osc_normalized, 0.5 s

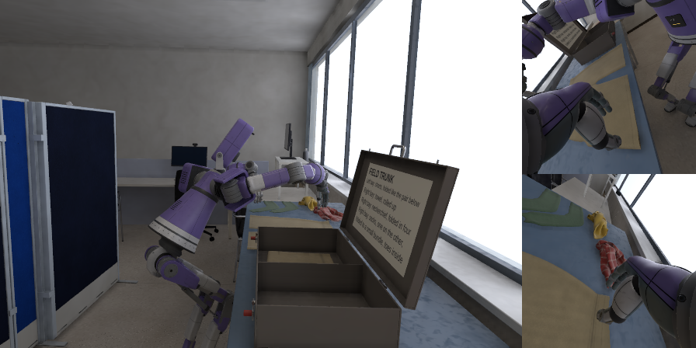R 687 -199 114, 0 1 -100, 85 53 0, 50, tips 15 14 124, 21 79 126, 4 80 125, -12 80 122. L 444 134 113, 0 0 -100, 25 97 0, 50, tips 15 -14 124, 21 -79 125, 4 -80 125, -12 -80 122. Base. Camera -756 -1610 543, 58 81 -12, 82 -58 3

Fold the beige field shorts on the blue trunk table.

[0.101, -0.003, -0.114, -0.007, -0.003, 0.073, -0.05, 0.000, 0.000, 0.000, 0.000, 0.000, 0.000, 0.000, 0.000, 0.000, 0.000, 0.000, 0.000, -0.032, -0.033, -0.113, -0.005, -0.001, -0.247, -0.05, 0.000, 0.000, 0.000, 0.000, 0.000, 0.000, 0.000, 0.000, 0.000, 0.000, 0.000, 0.000, 0.000, 0.000, 0.000]
